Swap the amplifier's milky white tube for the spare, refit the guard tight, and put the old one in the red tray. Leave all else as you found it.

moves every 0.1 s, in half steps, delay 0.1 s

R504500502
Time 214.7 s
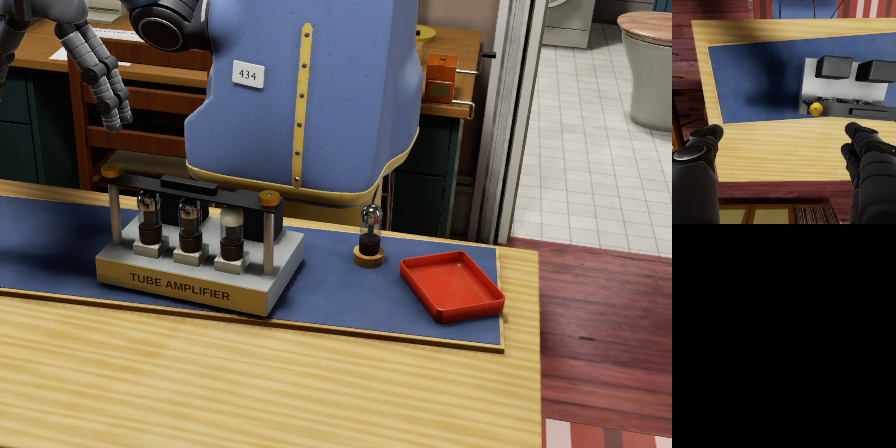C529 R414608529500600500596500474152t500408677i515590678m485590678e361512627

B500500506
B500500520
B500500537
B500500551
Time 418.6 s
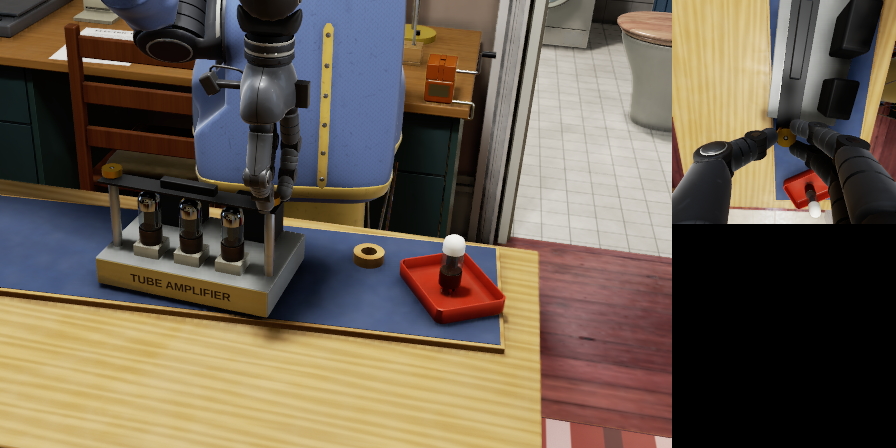C529 R485629514501600499537500593014t500481676i515516677m485518678e391527572

R503498504502600501500t500513495i500492498m500490497
R503498504502598501500e492518485
R501498503500598500500
R503498504500598500500e492518485
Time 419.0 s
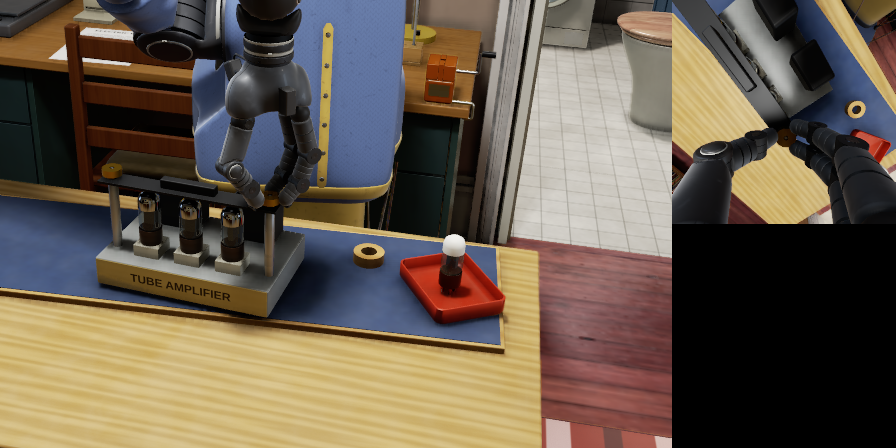C529 R484629514500600500590500543014t500481676i515516678m485518678e389531569

R503498504502598501500
R503498504502598501500e496518487
R503500504500594500500e496514491
R503498504500590500500e503490508
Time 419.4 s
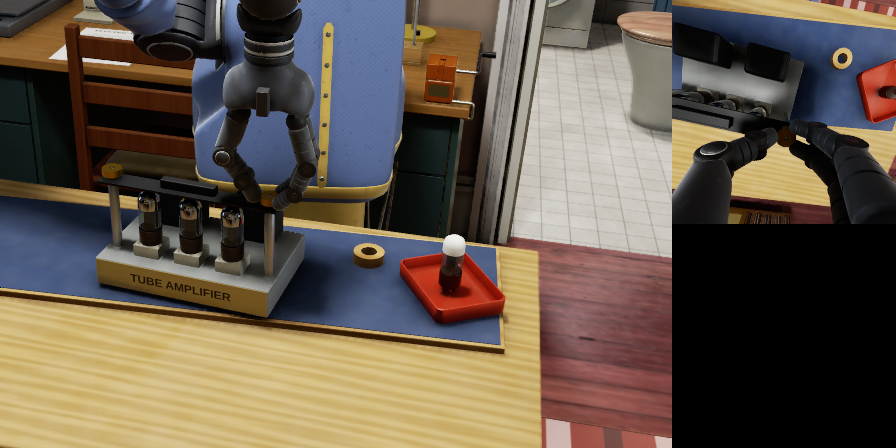C529 R485629515500600500596500473014t500481676i515516678m485518678e387535566

R504498502500588500500e506486510
R504498502500592500500
R504498502500596500500t500510496i500494497m500492497e496514491
R504498502500596500500t500504499i500498499m500497499
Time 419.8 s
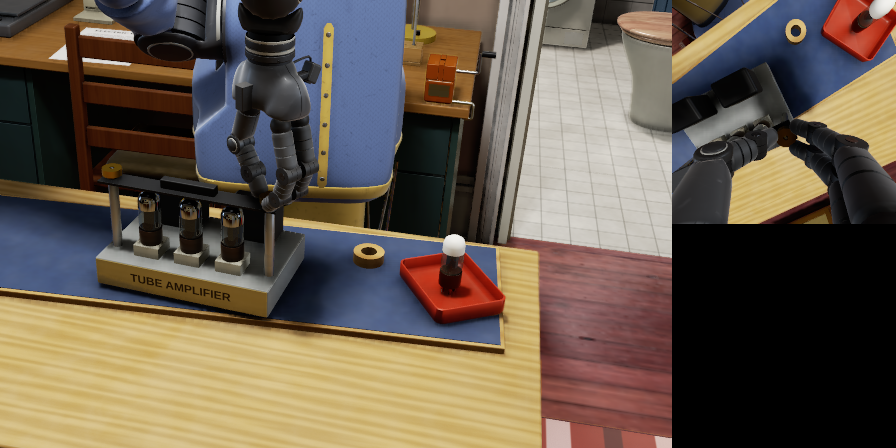C529 R485629515500600500549500413014t500481676i515517678m485518678e387535566

R504496502500592500500t500499500i500501500m500501500e502498501
R504496502500570500500t500498500i500502500m500502500e506478514
R503498504500534500500t500497499i500504500m500503500
Rt500497500i500505500m500504500
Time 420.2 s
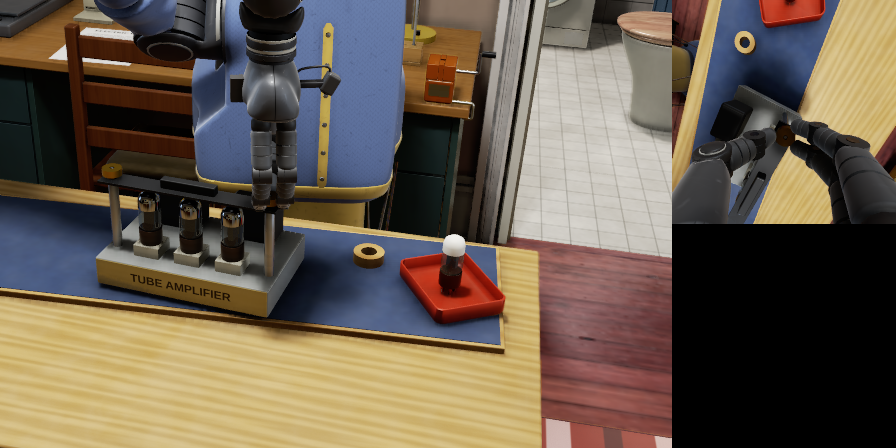C529 R485629515500600500510500401020t500478676i515520678m485521678e388534567

Rt500496500i500506500m500505500
hold
hold
Rt500499500
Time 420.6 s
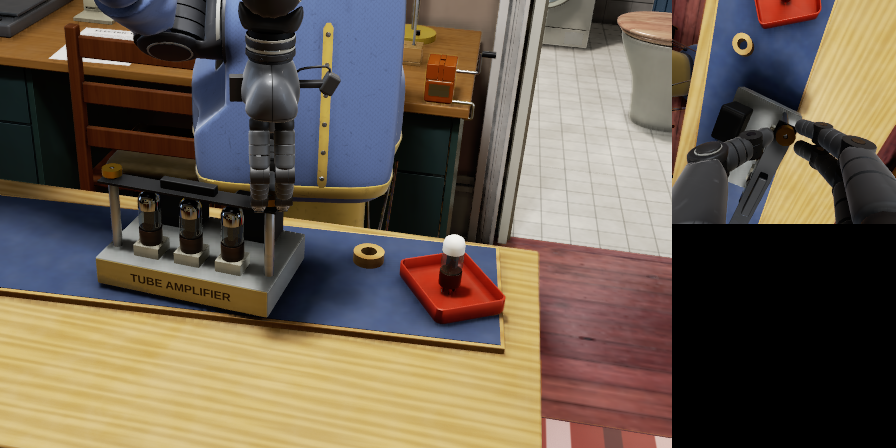C529 R485629515500600500511500401028t500474676i515525678m485525679e388534567

R502500501500492500500
R502498501500458500500e505486512
R501498503500422500500
R502498505500406500500e509476518
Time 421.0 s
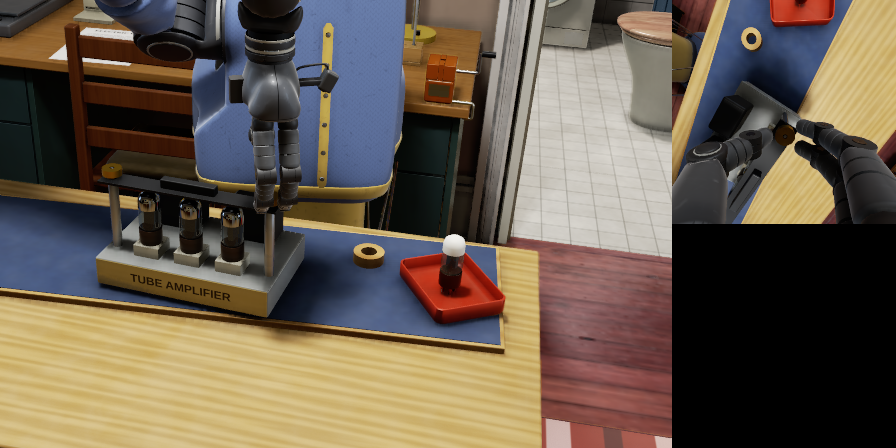C529 R485628515500600500548500412029t500474676i515525678m485525679e389532568

R499500502497402501500
R500498500498400499500e508476520
R500502500500402500500
R503500499500402500500e513476520
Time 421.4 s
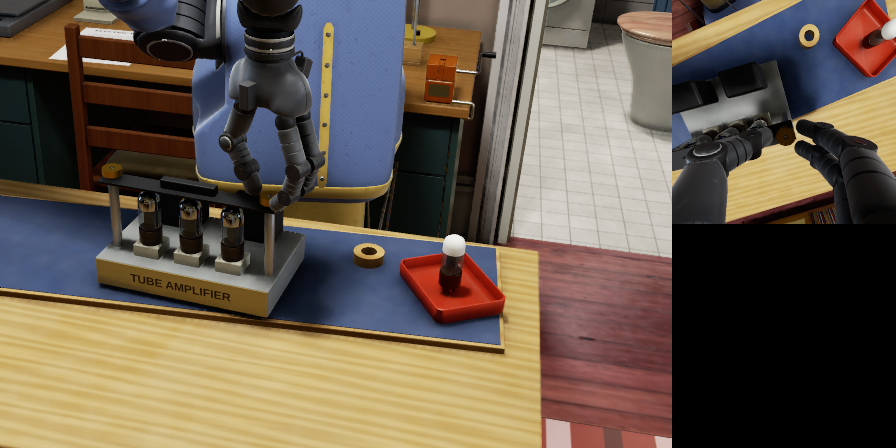C529 R485628515500600500594500467029t500474676i515525678m485525679e391527572

R503500499498400499500
R502500501498400499500e513474522
R502500501497402501500
R504500502497402501500
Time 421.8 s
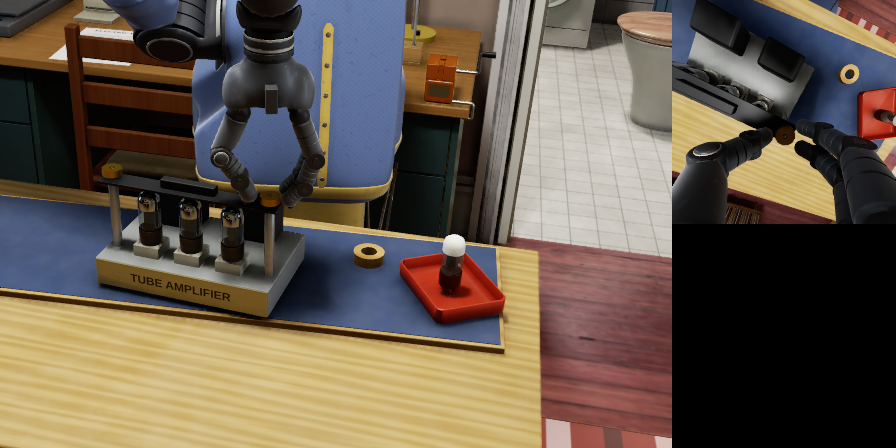C529 R485628514500600500592500540029t500474676i515525678m485525679e394522576

R504500500500402500500e517474520
R503502499500402500500
R504502502498402499500e519474525
R504502502498400499500
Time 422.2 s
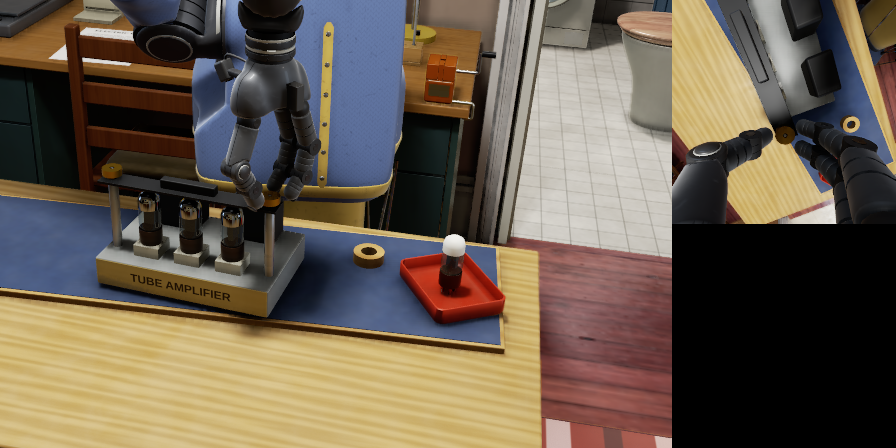C529 R485628514500600500541500591029t500474676i515525678m485525679e397517581

R504500502498400499500
R505500503498398499500e525472526
R505502503498396499500
R505500503498396499500
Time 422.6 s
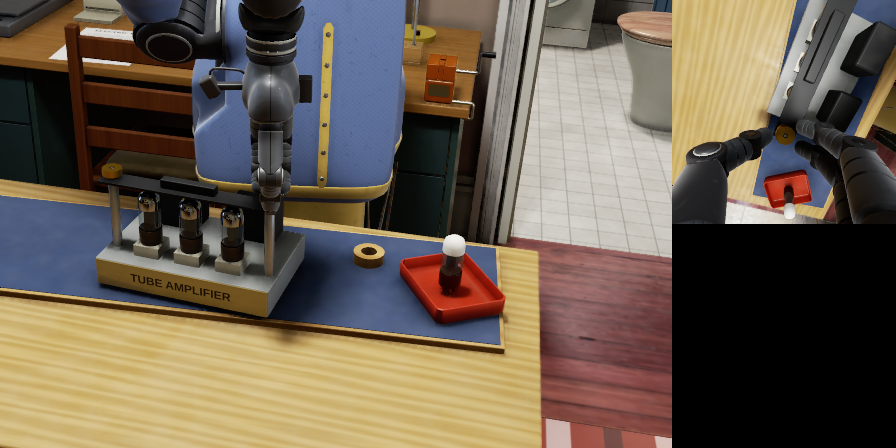C529 R486628514500600500476500597029t500474676i515525678m485525679e402511586

R503500504498398499500e529474528
R503502504498398499500
R504502504498398499500t500504501i500494500m500494500
R503504504498398499500t500504501e532476529
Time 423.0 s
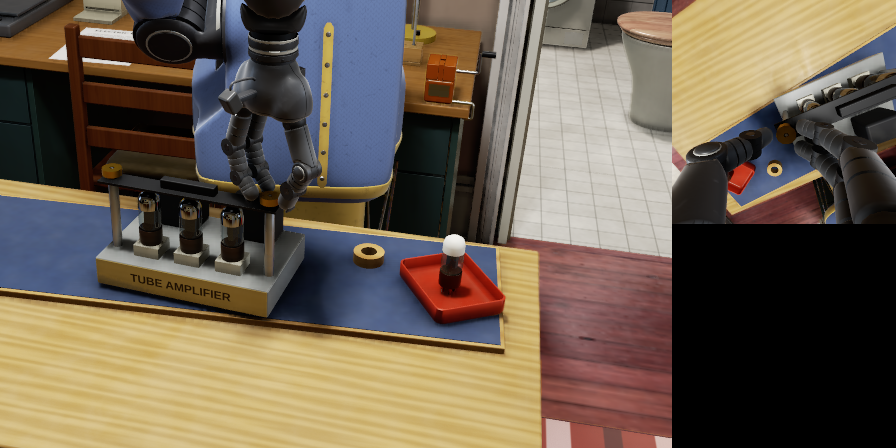C529 R486628514501600500415500553027t500474677i515524678m485525679e408506592

R503504504497408501500t500505500m500494500
R503500504500448500500t500506500i500499500m500494500
R503502504500484500500t500504499i500496499m500497499
R502502501t500507497i500492497m500494497
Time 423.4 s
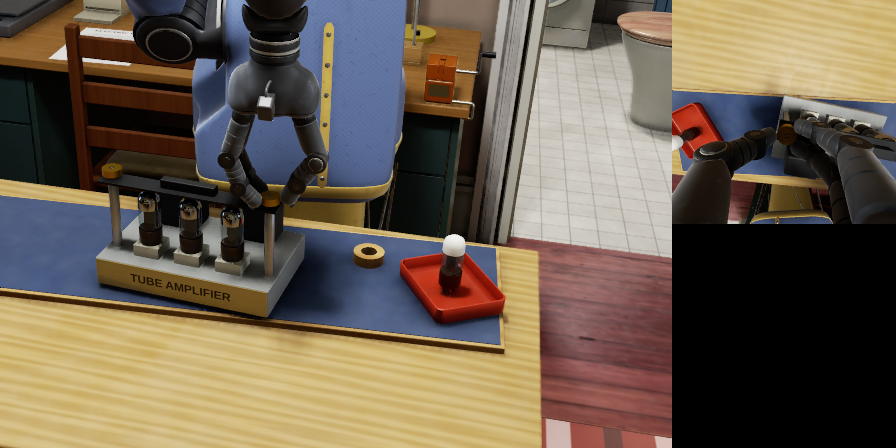C529 R486629514500600500401500513018t500480677i515522679m485519679e413503596

Rt500511495i500488496m500491496
R504500502500512500500t500513494i500487495m500490496e486510488
R502500501500552500500i500488496
R500500500500588500500t500513495i500487496m500489497
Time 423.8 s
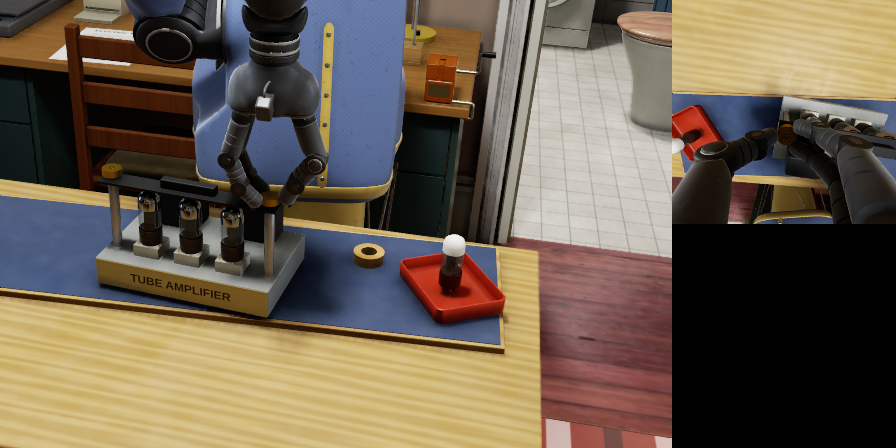C529 R486629514500600500404500529016t500481676i515520678m485518678e409505593

R500500500500602500500
R500500500502602501500m500491497
R500500500502604501500e478524473
R502500501502604501500
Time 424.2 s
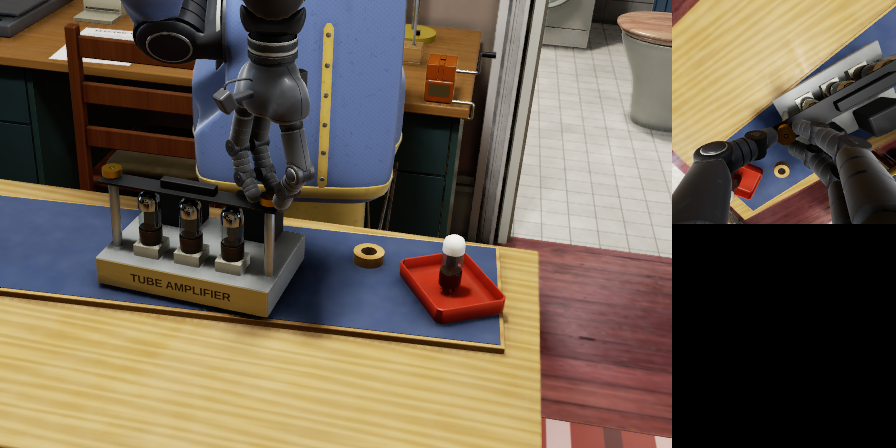C529 R486629514501600500451500587015t500480676i515520678m485517678e403511586

R499500502500602500500
R499500502500604500500e478524476
R500500504502602501500
R500500504502600501500
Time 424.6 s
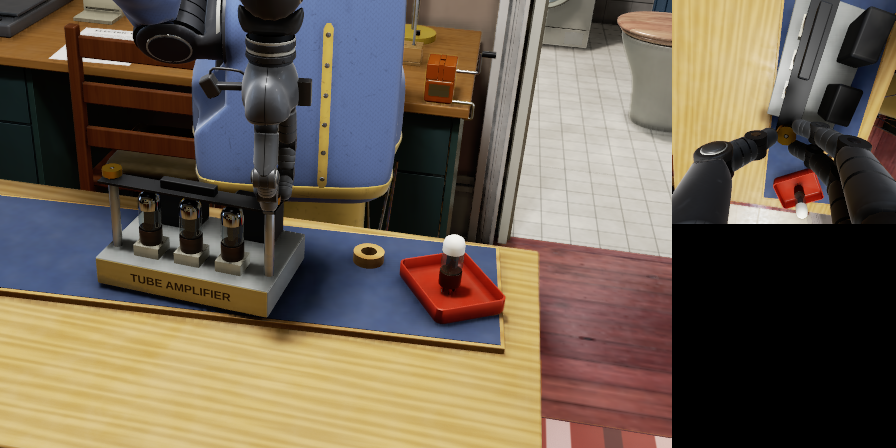C529 R485629513501600500526500597015t500480676i515519678m485516678e397517581

R499500506502598501500e486522479
R499500506502600501500
R501500507502598501500e489522481
R501500507502598501500
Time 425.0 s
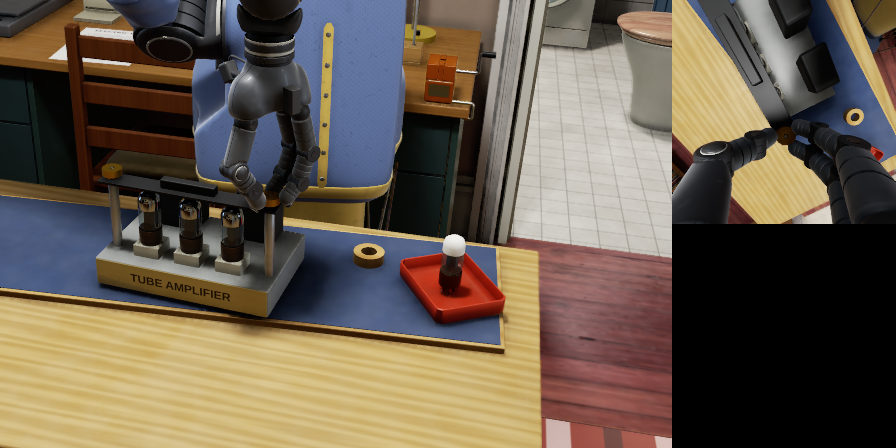C529 R485629513501600500584500554015t500480676i515519678m485517678e393522576

R501500507502598501500e489522481
R503500508502600501500
R504500506502600501500e491520482
R504500504500600500500
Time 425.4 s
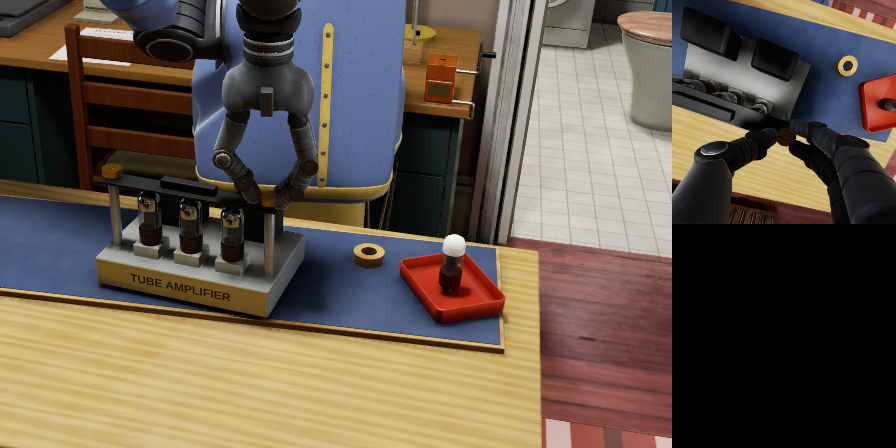C529 R484629514500600500599500483013t500481676i515516678m485517678e391527572

R504498504500598500500t500514494i500493497m500490496e492520485
R502500501500466500500
hold
hold
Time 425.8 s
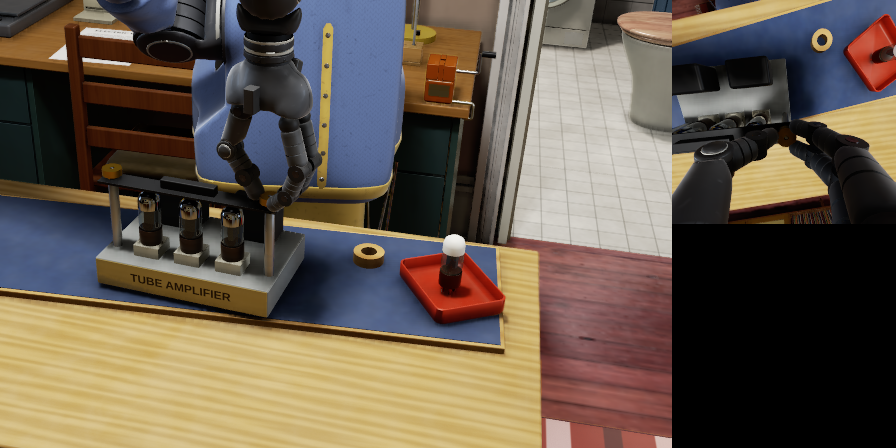C529 R484629514500600500598500479014t500481676i515518678m485517678e390528571

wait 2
Rt500507497i500495498m500495498
Rt500501500i500499500m500499500
Rt500499500i500501500m500501500
Rt500498500i500503500m500503500
Rt500497500i500504500m500504500
Rt500497500i500504500m500505500
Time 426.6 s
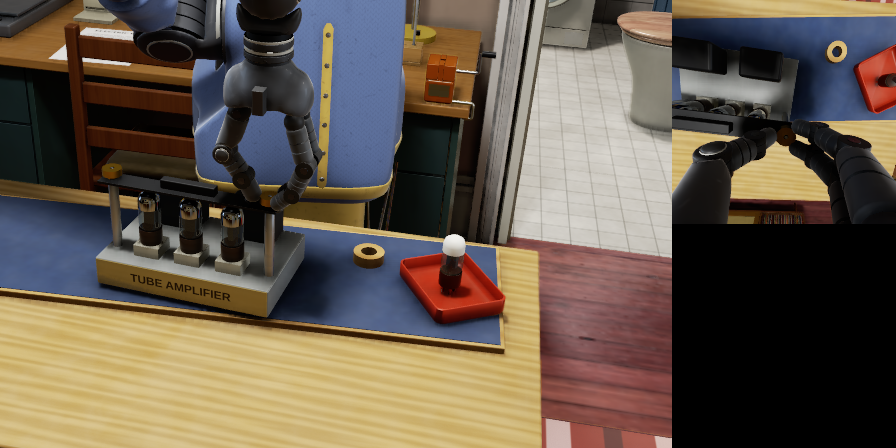C529 R484629514500600500598500479018t500479676i515520678m485518678e390528572

Rm500505500
hold
Rt500499500i500501500
Rt500499500
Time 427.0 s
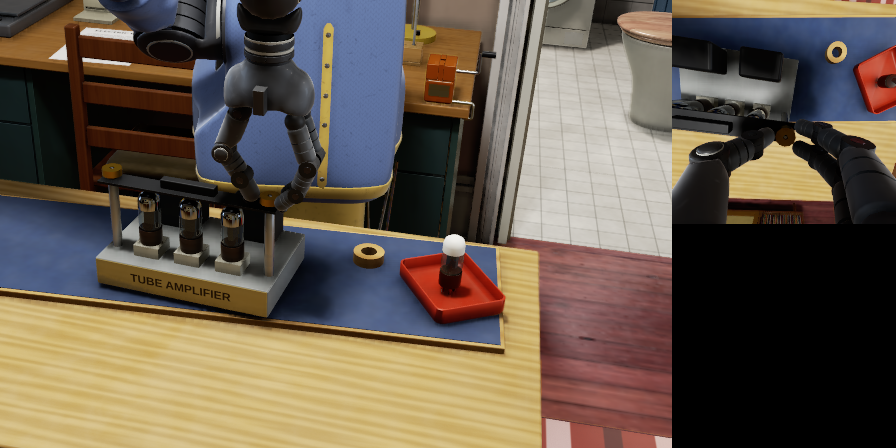C529 R484629514500600500598500480025t500476676i515523678m485523678e390528572

R502494501t500492500i500507500m500507501e507484513
R501480503t500487500i500512500m500512501e517464529
R503460504t500489500e521454539
R503438504m500507500e519458538
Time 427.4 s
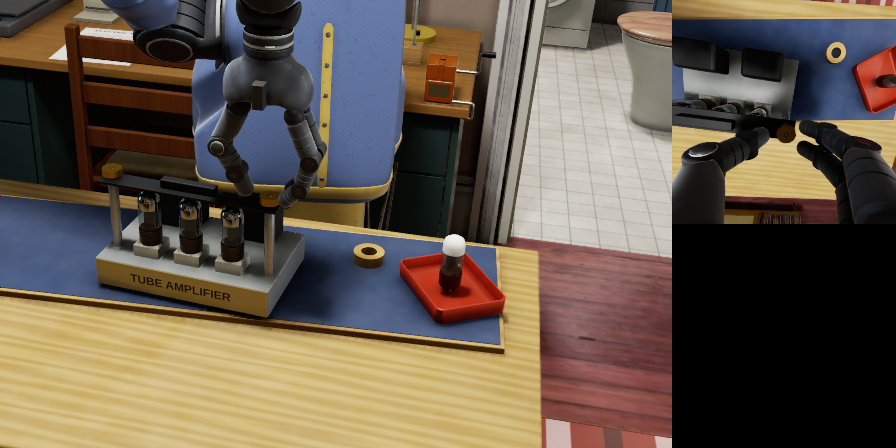C529 R484624514500600500598500480045t500465677i515533678m485532678e393522577

R502430501e516464535
R502434501
R502444501
R501458503
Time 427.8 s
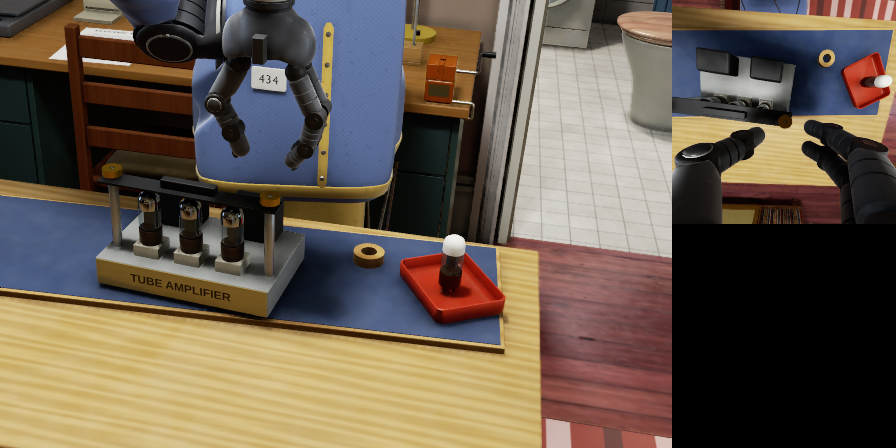C529 R484609514501600500598499480050t500463677i515535678m485535678e395515583

R503472504
hold
hold
R502502501
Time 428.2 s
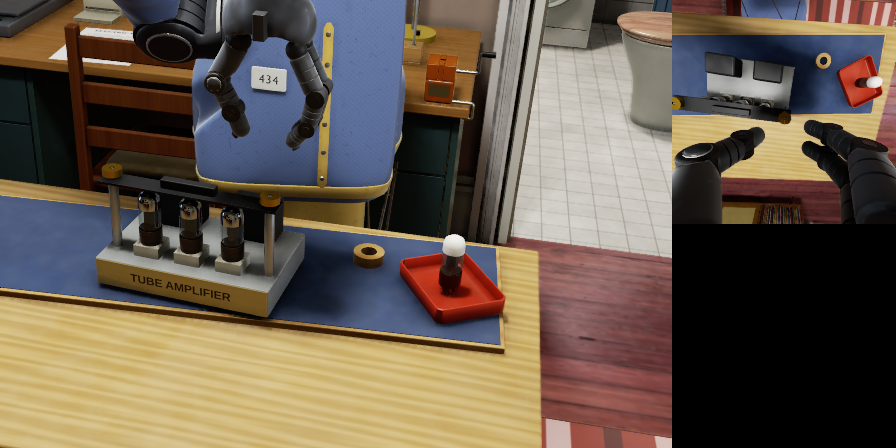C529 R484607514500600500598500480050t500463677i515535678m485535678e396514585

hold
hold
hold
hold
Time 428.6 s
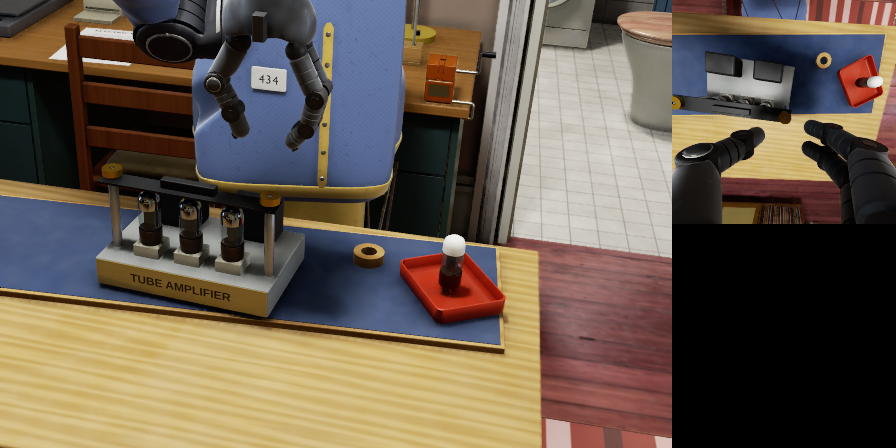C529 R484607514500600500598500480050t500463677i515535678m485535678e396514585

hold
hold
hold
hold
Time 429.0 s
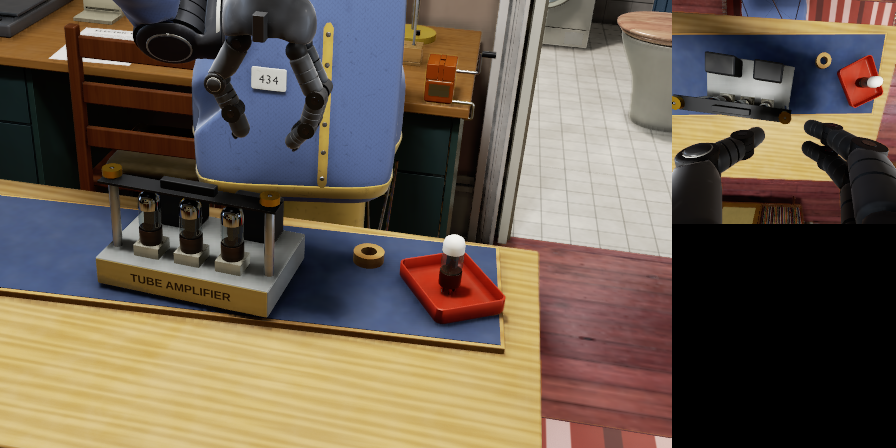C529 R484607514500600500598500480050t500463677i515535678m485535678e396514585

done
